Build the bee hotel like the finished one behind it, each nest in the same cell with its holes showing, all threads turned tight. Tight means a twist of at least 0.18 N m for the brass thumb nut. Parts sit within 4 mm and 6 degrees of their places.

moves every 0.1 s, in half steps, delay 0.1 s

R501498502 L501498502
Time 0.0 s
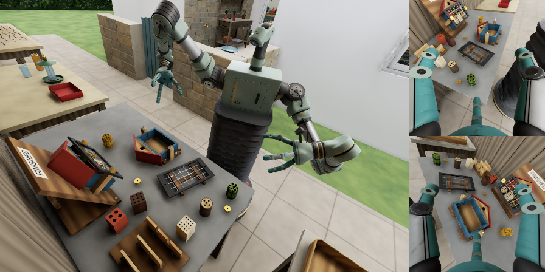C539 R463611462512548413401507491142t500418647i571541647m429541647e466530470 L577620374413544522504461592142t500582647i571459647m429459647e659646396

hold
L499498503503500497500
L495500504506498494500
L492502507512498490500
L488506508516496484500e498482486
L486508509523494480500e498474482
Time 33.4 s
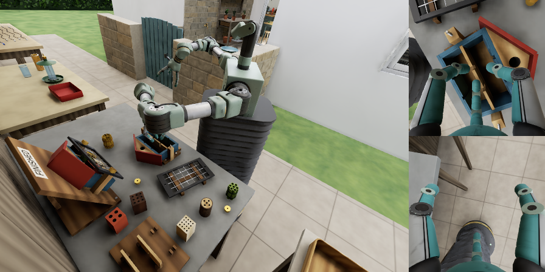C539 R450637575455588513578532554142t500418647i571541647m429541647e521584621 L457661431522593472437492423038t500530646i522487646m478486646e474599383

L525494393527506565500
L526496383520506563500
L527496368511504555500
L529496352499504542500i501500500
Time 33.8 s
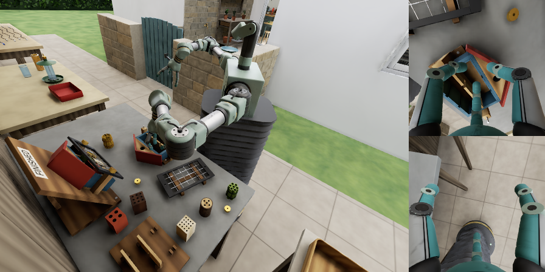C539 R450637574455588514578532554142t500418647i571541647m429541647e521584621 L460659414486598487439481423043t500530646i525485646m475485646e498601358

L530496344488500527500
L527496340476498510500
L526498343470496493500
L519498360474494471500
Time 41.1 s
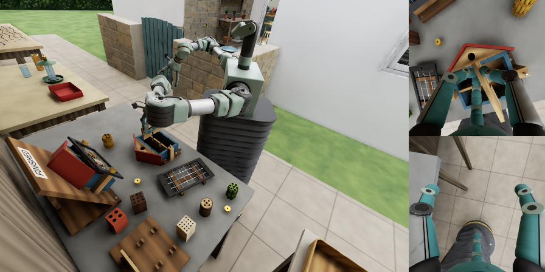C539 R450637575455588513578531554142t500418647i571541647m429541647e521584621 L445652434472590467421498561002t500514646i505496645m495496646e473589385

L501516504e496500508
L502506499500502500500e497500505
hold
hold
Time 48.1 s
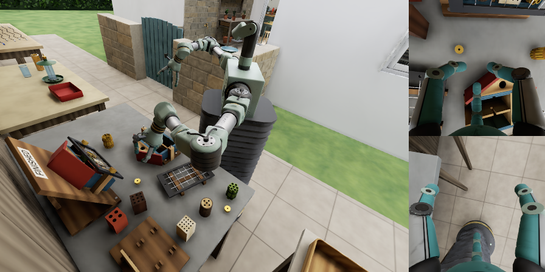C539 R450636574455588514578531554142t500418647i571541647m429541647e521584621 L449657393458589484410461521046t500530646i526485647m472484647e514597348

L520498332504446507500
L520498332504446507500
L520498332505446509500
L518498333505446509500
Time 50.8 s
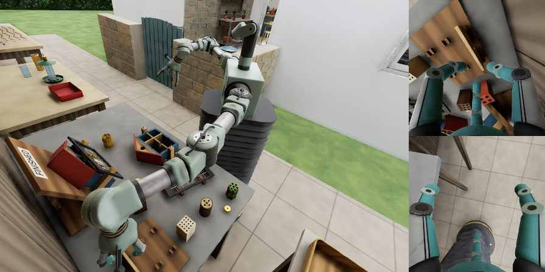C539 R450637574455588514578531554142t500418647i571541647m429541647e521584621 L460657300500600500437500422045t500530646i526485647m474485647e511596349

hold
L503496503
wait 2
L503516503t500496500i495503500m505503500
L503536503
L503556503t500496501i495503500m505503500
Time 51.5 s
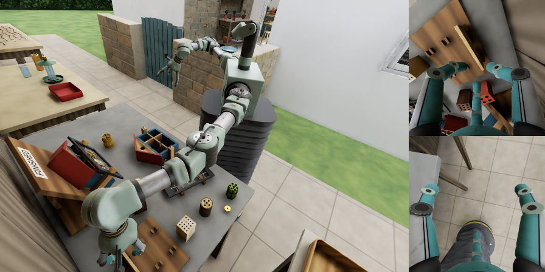C539 R450637574455588514578531554142t500418647i571541647m429541647e521584621 L460658300500600500437499422040t500528646i524486647m476486647e511596349

L503564503t500496501i495503500m505503500
L503558503t500495500i495503500m505503500
L503548503t500494500i495503500m505503500
L503528503t500494500i495503500m505503500
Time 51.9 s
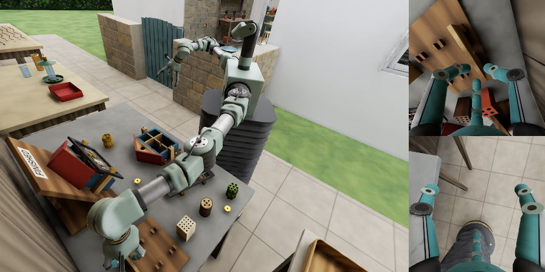C539 R450637574455588514578531554142t500418647i571541647m429541647e521584621 L460669300500600500437500422026t500521647i518490647m482490647e510602350

L503512503t500494500i495503500m505503500
Lt500494500i495503500m505503500
Lt500494499i495503499m506503499
Lt500494499i495503499m506503499
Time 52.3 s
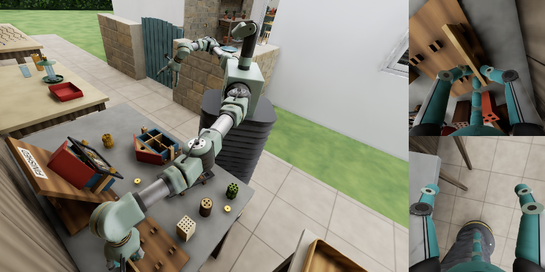C539 R450637574455588514578531554142t500418647i571541647m429541647e521584621 L460672300500600500437500422014t500515647i513493647m487492647e509603351

Lt500499499i499501499m505504499
Lm505504500
Lm505504499
Lt500498499i500501500m501502499
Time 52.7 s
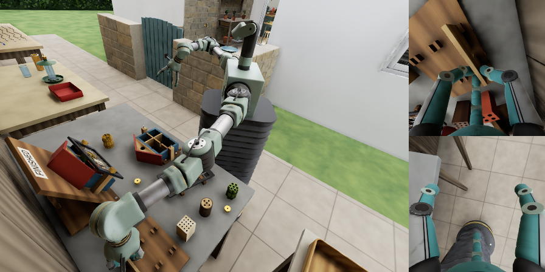C539 R450637574455588514578531554142t500418647i571541647m429541647e521584621 L460672300500600500437500422009t500515647i511493646m492494648e509603351

Lt500489495i489507494m511508492
Lt500480490i479512486m520513484
Lt500475486i475515480m525517478
L503494503t500476485i478515482
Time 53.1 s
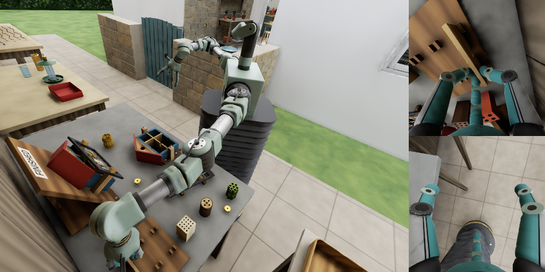C539 R450637574455588514578531554142t500418647i571541647m429541647e521584621 L460672300500600500437500422003t500513646i507495644m495495645e509603351

L503492503t500477486i477515481
L503474503500502500500m523517480
L503448503m523518480
L504412511500510500500
L506380525500524500500
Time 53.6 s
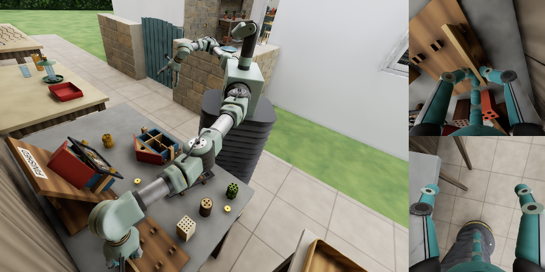C539 R450637574455588514578531554142t500418647i571541647m429541647e521584621 L460669300500600500436500423002t500513646i506495644m496495645e510602350

L507380548500536500500
L509406575500540500500
L511438595500538500500
L512464616500538500500
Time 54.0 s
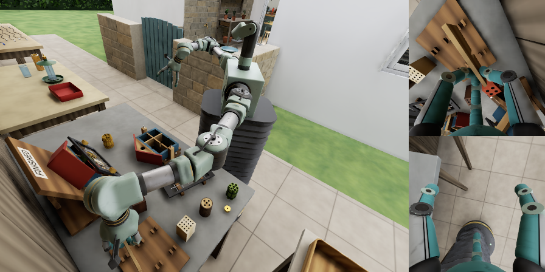C539 R450637574455588514578531554142t500418647i571541647m429541647e521584621 L460650308499600500423499436002t500513646i506495644m496495645e523594345

L511478639500542500500m522519480
L512488658500546500500
L513494668500550500500
L514496670502550499500
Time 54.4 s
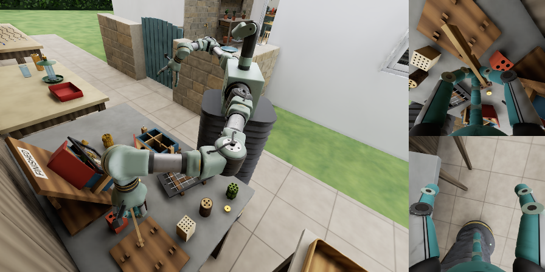C539 R450637574455588514578531554142t500418647i571541647m429541647e521584621 L461647326499600499412499453002t500513646i506495644m496495645e530595343

L514498670502550499500
L514498670502550499500
L514498670502550499500
L514498670502550499500
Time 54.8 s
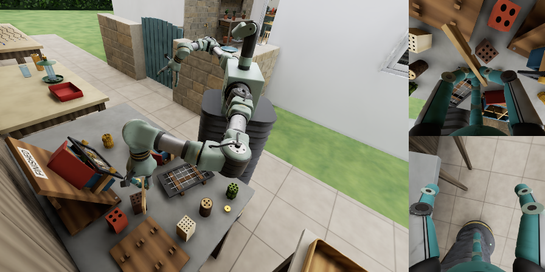C539 R450637574455588514578531554142t500418647i571541647m429541647e521584621 L463647354499600499402499479002t500513646i506495644m495495645e533595342

L514498670502550499500m521519480
L514498670502550499500
L513498668501550497500m525517478
L513498668501550497500
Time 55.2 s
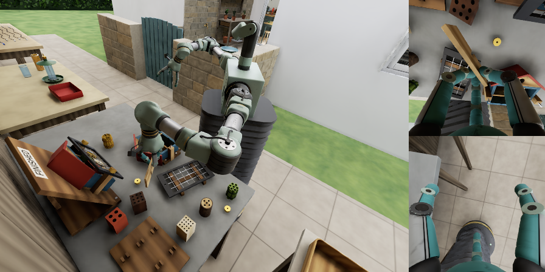C539 R450637574455588514578531554142t500418647i571541647m429541647e521584621 L464647381499600499400499507002t500513646i506495644m495495645e524594344

L513498666502550499500e387488555
L513496666502550499500e382482565
L515496665500550500500e374486580
L515502661500548500500e374490592
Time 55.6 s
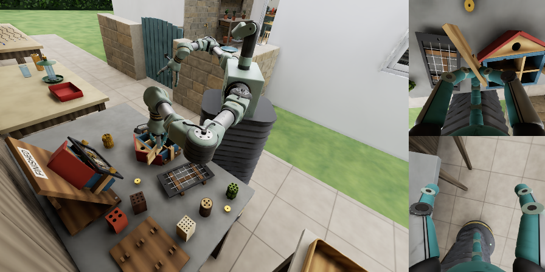C539 R450637574455588514578531554142t500418647i571541647m429541647e521584621 L465647408499600499406500535002t500513646i506495644m496495645e507592352

L513510653500546500500e380500599
L511526622502540499500
L509540581502530499500
L506540540502518499500
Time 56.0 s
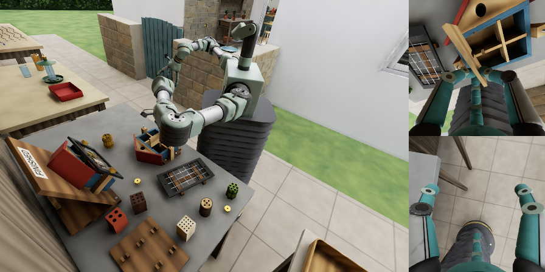C539 R450637574455588514578531554142t500418647i571541647m429541647e521585621 L467649433500600499419500558002t500513646i506495644m496495645e487591367

L505530515502510499500
hold
hold
L500500500501500502500
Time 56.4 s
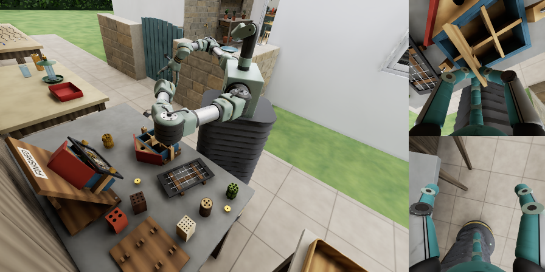C539 R450637574455588514578531554142t500418647i571541647m429541647e521585621 L468654439500600500424500565002t500513646i506495644m496495645e483595371

L500498500
hold
hold
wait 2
L503498497
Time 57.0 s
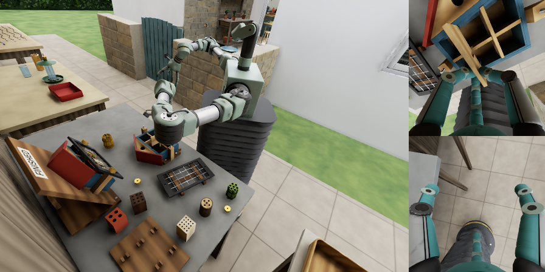C539 R450637574455588514578531554142t500418647i571541647m429541647e521585621 L467655439499600500424500565002t500513646i506495644m496495645e483595371

L503498495
hold
hold
hold
L502506499497498505500
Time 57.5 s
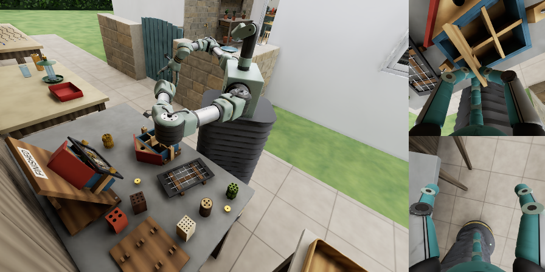C539 R450637574455588514578531554142t500418647i571541647m429541647e521585621 L467655438499600500424500565002t500513646i506495644m496495645e484595370

L503514501495496510500
L504514501495496510500
hold
L502502499
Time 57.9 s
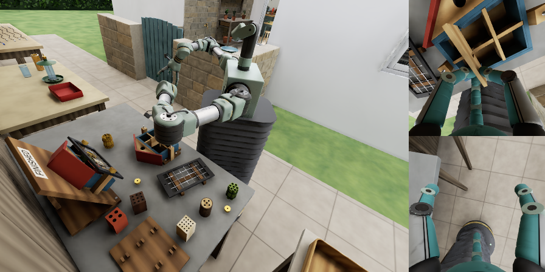C539 R450637574455588514578531554142t500418647i571541647m429541647e521585621 L467656438496600498423498564002t500513646i506495644m496495645e483595371

hold
hold
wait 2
L504500501
L504502501
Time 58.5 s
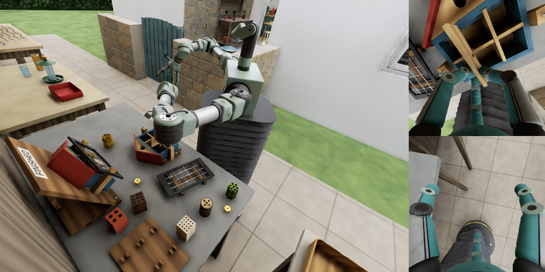C539 R450637574455588514578531554142t500418647i571541647m429541647e521585621 L467657438495600497423498563002t500513646i506495644m496495645e483596371

L504506501
L503506501
L503504501
L503504501
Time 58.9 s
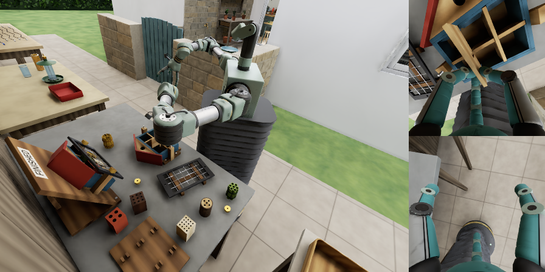C539 R450637574455588514578531554142t500418647i571541647m429541647e521585621 L468658439495600497423498563002t500513646i506495644m496495645e483596371

L504508501
L504510499502498499500
L502498499500500500500
hold
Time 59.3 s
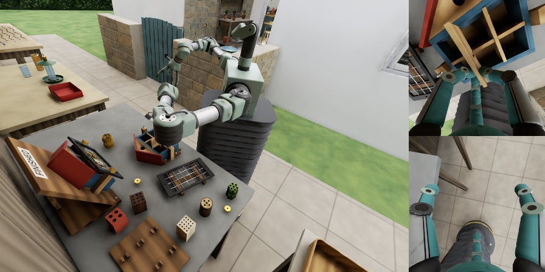C539 R450637574455588514578531554142t500418647i571541647m429541647e521585621 L467659439494600498422497563002t500513646i506495644m496495645e483597371

hold
hold
hold
hold
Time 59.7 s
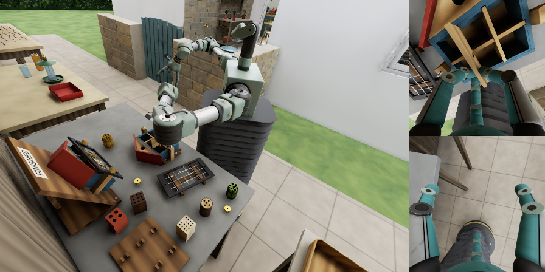C539 R450637574455588514578531554142t500418647i571541647m429541647e521585621 L468658439495600497423498563002t500513646i506495644m496495645e483597371

L502484499
L502474499
L502474499
hold
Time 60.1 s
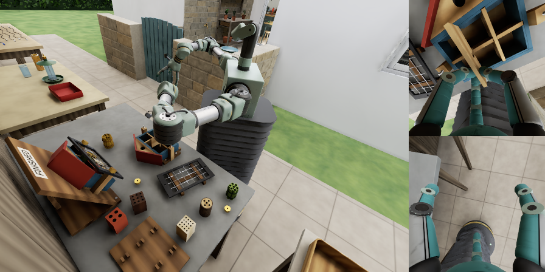C539 R450637574455588514578531554142t500418647i571541647m429541647e521585621 L467656439494600497423497563002t500513646i506495644m496495645e483596371

hold
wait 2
L502500499
L502504499497498503500
L502510499495496506500
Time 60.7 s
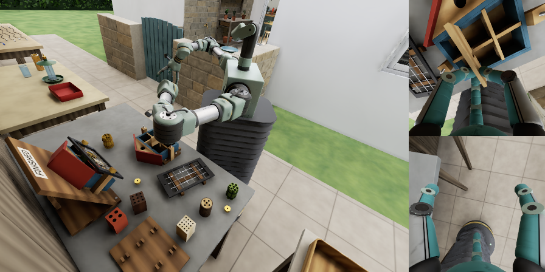C539 R450637574455588514578531554142t500418647i571541647m429541647e521585621 L467655439495600497423498563002t500513646i506495644m496495645e483595371

L504512499496496508500
L502512499
L502510499
L502508499498500501500
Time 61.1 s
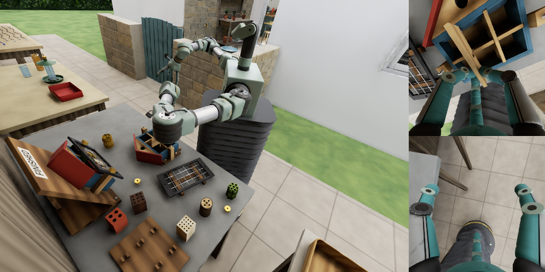C539 R450637574455588514578531554142t500418647i571541647m429541647e521585621 L467657439491600495422496562002t500513646i506495644m496495645e482595372

L504506501
L504506501
L502508499
L501508497504500499500
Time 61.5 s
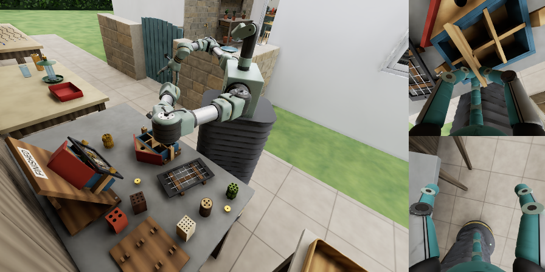C539 R450637574455588514578531554142t500418647i571541647m429541647e521585621 L468659439492599494422497562002t500513646i506495644m496495645e481596373

L499508496505500496500
hold
hold
L502500499502500499500
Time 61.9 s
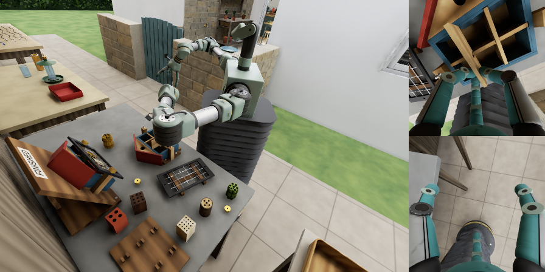C539 R450637574455588514578531554142t500418647i571541647m429541647e521585621 L467660439493600496421497562002t500513646i506495644m496495645e482598372

hold
hold
hold
L501508497
L501520497502500499500
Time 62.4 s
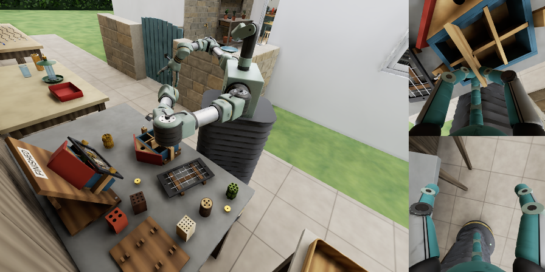C539 R450637574455588514578531554142t500418647i571541647m429541647e521585621 L467661439493600497421497562002t500513646i506495644m496495645e483598371

L501534497
L502540499
L502542499
L502538499
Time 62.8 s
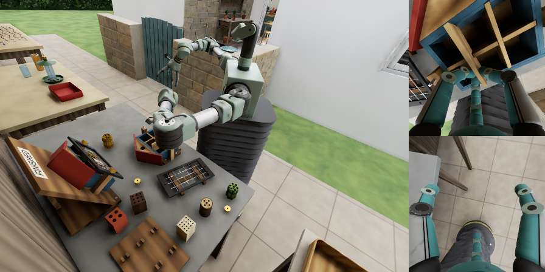C539 R450637574455588514578531554142t500418647i571541647m429541647e521585621 L467666439494600498421496562002t500513646i506495644m496495645e483601371

hold
L502512499
L502502499
hold
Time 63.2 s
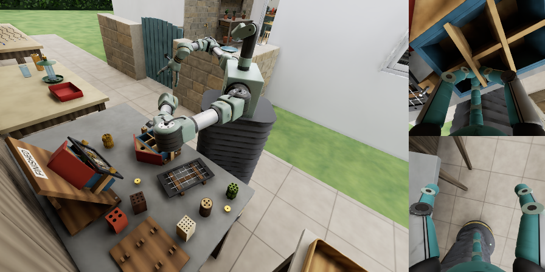C539 R450637574455588514578531554142t500418647i571541647m429541647e521585621 L467670439494600498421496562002t500513646i506495644m496495645e483604371

hold
Lt500488494i488508492m513509491
L502496499t500501500i499500500m501500500
L502494499t500501500i501499500m499499500
L502488499t500502500i502499500m498499500
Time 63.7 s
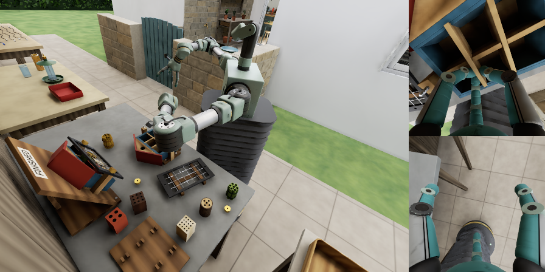C539 R450637574455588514578531554142t500418647i571541647m429541647e521585621 L467670439494600498421496562005t500515647i507494645m495494646e483604371

L502468499t500503499i502499499m497499499
L501442496500496500500t500507499i507497500m490496500
L501414477498482507500t500515500i515492501m480491500
L499398452498466513500t500522501i522489502m476488501
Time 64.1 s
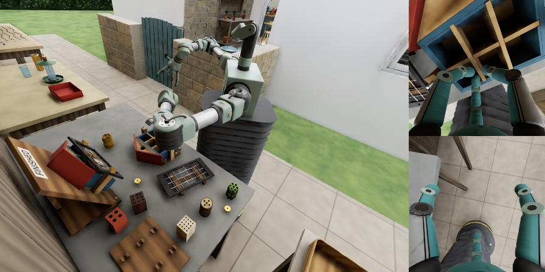C539 R450637574455588514578531554142t500418647i571541647m429541647e521585621 L467665438494600498421496561017t500520646i512492645m489491646e483602371

L498412413500452519500t500525501i526486502m474487501
L494438382504446520500t500521500i523488501m478489501
L493470358507444521500
L492486347507442523500
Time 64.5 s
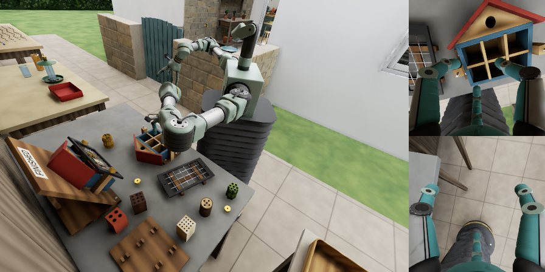C539 R450637574455588513578532554142t500418647i571541647m429541647e521585621 L466652425485599495409488539078t500549647i540477647m460477647e492595362

L491496346502442527500
L492498347497442530500
L490498350493444532500
L491498352491444530500
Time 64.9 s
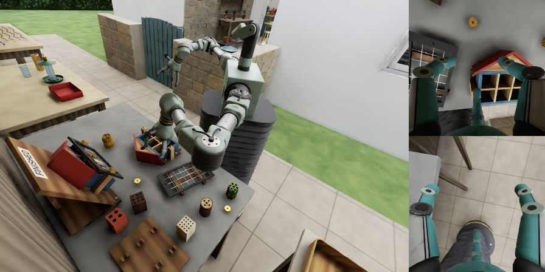C539 R450637574455588514578531554142t500418647i571541647m429541647e521585621 L464651399473596490404473508086t500552647i544475647m456475647e516596347

L490498350491444524500
L490498350495444516500
L490498356500446513500
L491498366502450514500
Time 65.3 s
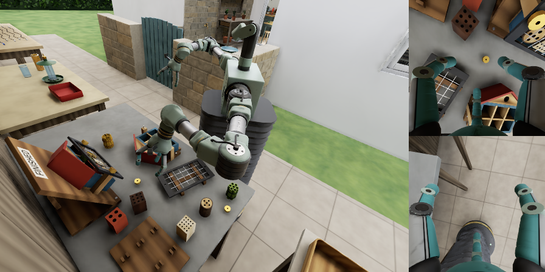C539 R450637574455588514578531554142t500418647i571541647m429541647e521585621 L462651374466591476410461479086t500552647i544475647m456475647e533598342

L494498389503460516500
L496498413502470514500
L498496448501482510500
L500496475
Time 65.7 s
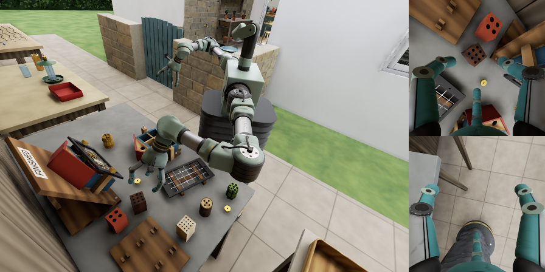C539 R450637574455588514578531554142t500418647i571541647m429541647e521585621 L461651356465589470420455459086t500552647i544475647m456475647e543597340

hold
hold
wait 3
L501498504
hold
